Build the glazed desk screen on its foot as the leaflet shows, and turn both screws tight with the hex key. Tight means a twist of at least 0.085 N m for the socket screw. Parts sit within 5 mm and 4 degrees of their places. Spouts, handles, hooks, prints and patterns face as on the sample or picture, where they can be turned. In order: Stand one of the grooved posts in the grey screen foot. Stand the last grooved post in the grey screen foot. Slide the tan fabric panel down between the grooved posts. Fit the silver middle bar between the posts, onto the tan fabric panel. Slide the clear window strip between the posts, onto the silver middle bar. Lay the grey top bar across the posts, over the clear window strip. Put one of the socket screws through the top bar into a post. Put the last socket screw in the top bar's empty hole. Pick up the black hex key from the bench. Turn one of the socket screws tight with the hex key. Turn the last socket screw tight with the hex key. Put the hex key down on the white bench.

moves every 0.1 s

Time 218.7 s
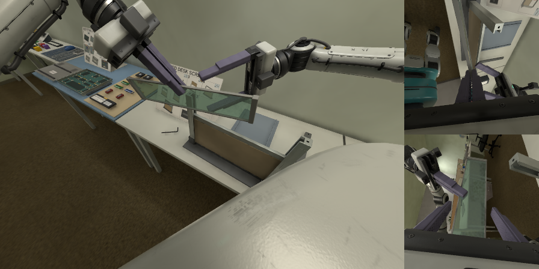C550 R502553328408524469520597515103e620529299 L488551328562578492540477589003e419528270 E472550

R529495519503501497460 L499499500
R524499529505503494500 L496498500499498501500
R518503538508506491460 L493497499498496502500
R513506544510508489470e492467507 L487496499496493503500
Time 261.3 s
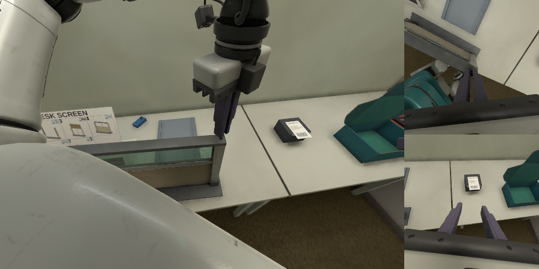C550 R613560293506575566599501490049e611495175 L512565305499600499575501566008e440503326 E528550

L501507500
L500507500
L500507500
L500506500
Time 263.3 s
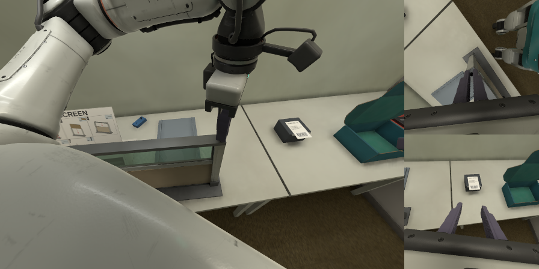C550 R613560294506575566599501490049e611495176 L513569305501600501454502411008e443517331 E528550

L499504500500554501500e498500500
L499504500500554501500e497502501
L499504500500554501500e500507502
L499504501500554501500e499501500
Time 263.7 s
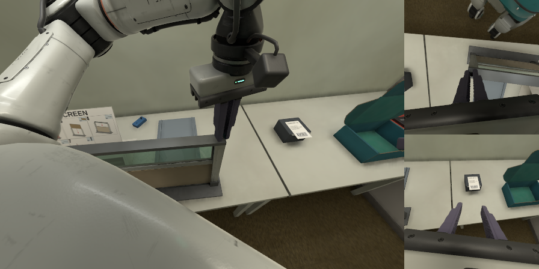C550 R613560294506575566599501490049e611495176 L513569305502600501404502473008e443518331 E528550

L499504501500554501500e499500500
L499504500500554500500e500505501
L499504501500554500500e499501500
L500504501500554501500e501503501
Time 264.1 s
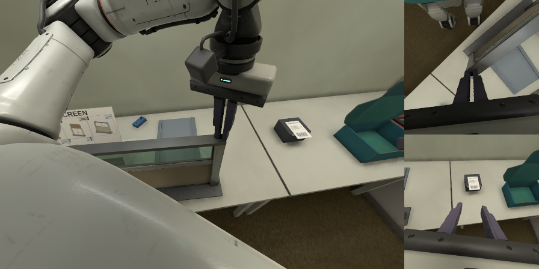C550 R613560294506575566599501490049e611495176 L512569305502600500414502551008e442518331 E528550

L500504500500554501500e502500500
L500504500500554501500e500499500
L500504501500550500500e501504501
L500504501500531500500e502505501
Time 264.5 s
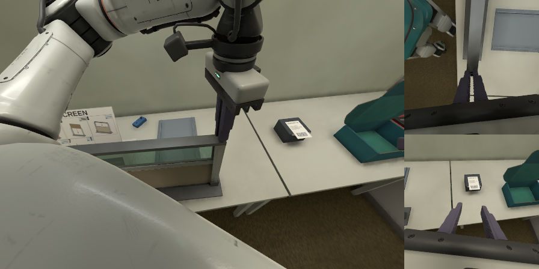C550 R613560294506575566599501490049e611495176 L512569305501600499468501595008e443518331 E528550

L500504500500511500500
hold
hold
L500504500500501501516
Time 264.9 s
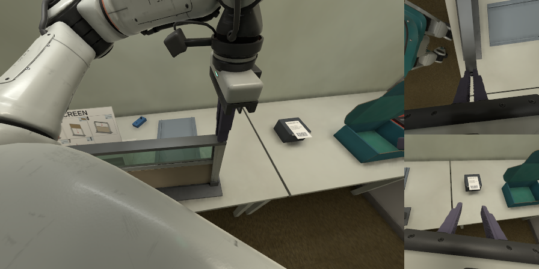C550 R613560294506575566599501490049e611495176 L512569305501600499486501599008e443519332 E528550

hold
L500504500500500500500
hold
hold
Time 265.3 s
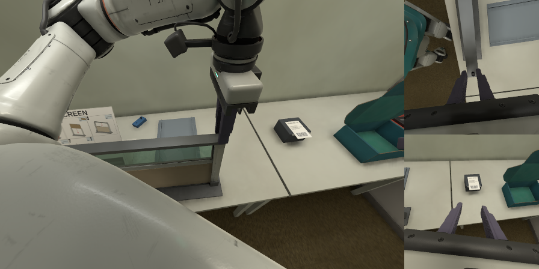C550 R613560293506575566599501490049e611495175 L512569305501600499486501599024e443519332 E528550

hold
L500499500
hold
hold
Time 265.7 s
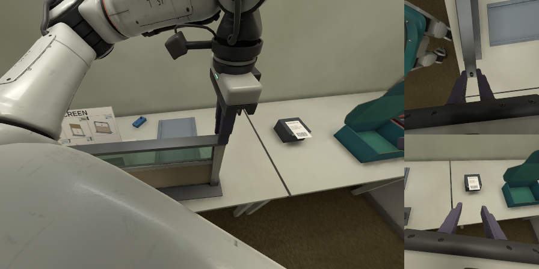C550 R613560293506575566599501490049e611495175 L512569305501600499486501599024e443519331 E528550

hold
L500499500
L500495500
L500488500
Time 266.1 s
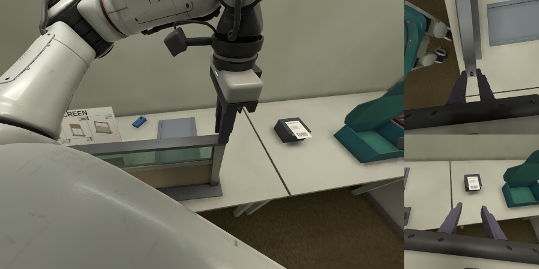C550 R613560293506575566599501490049e611495175 L512568305501600499486501599024e443519331 E528550

L500479500
L499472501500500500497
L496474504500498500500e495481494
L491482508501494500500e486480493
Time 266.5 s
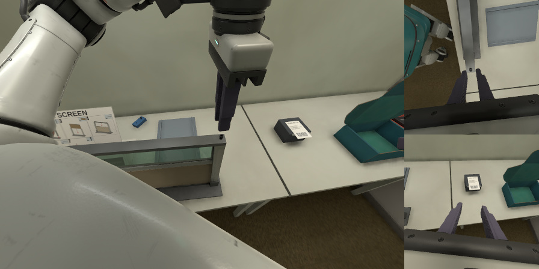C550 R613560293506575566599501490049e611495175 L511558306501600499485501599023e443513330 E528550

L483497516502490500500e476492496
L476511523502486500500
L471519527502483499500
L469523528502482499500
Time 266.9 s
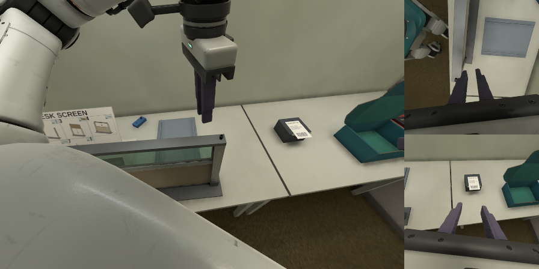C550 R613560293506575566599501490049e611495175 L500562317502600502462499592021e430514328 E528550

L469524528503482499500
L470523528503482500500
L470523528503482500500e467514491
L469524528503482500500e467514489
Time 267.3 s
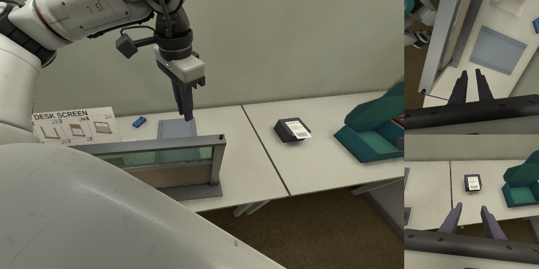C550 R613560293506575566599501490049e611495175 L488571328502600506440496580021e414521326 E528550

L469523529503482499500e468514487
L469523529503482499500
L469523528503482500500
L469523528503482500500
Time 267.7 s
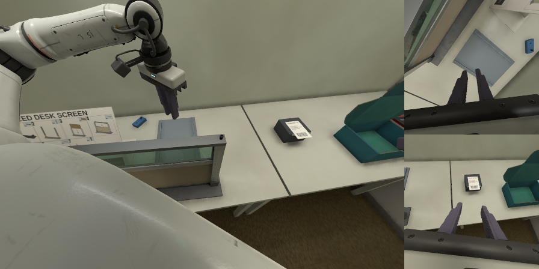C550 R613560293506575566599501490049e611495175 L472583342500599511418494557021e401528320 E528550

L469524528503482499500
L469523528503482499500
L469523528503482499500
L469523528503482500500
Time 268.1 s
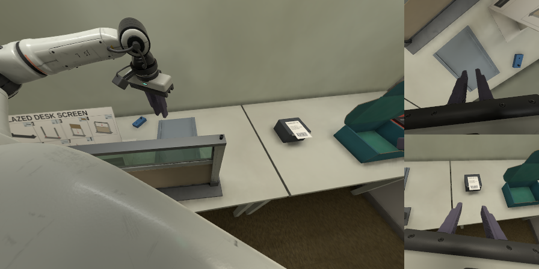C550 R613560293506575566599501490049e611495175 L458594355498599515406493532021e393533314 E528550

L469523528503482500500
L469523529503482499500
L469523529504482499500
L469523528504482499500
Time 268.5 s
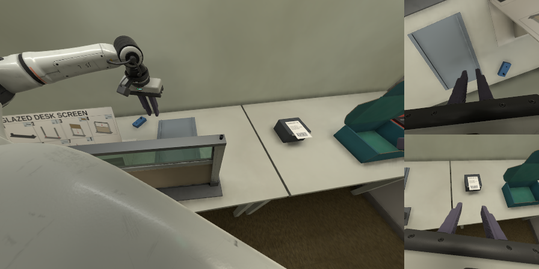C550 R613560293506575566599501490049e611495175 L446603366495598517401494508021e389536310 E528550

L469523528503482499500
L469523528503482500500
L469524528503482500500
L469523527503482499500
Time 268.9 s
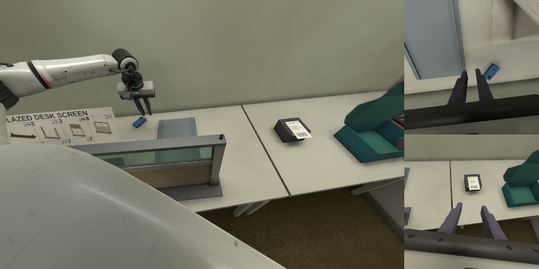C550 R613560293506575566599501490049e611495175 L430615380490598519403495476021e389539310 E528550

L469523528504482499500
L469523528504482500500
L469523528503482500500
L470523527503483499500e513504512
